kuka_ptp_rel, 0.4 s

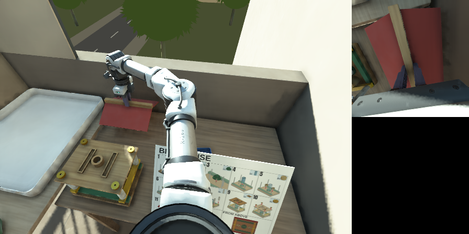R joints 2 92 -96 56 -84 86 -30, 838 298 168, 0 1 -100, 99 -10 0, 17. Torso joints 661. Base. Camera 250 7 713, 68 6 -73, 9 -100 0

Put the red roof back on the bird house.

PTP_REL {A1 4.77, A2 6.23, A3 3.74, A4 13.02, A5 3.67, A6 4.35, A7 8.55}
GRIP(0.0)
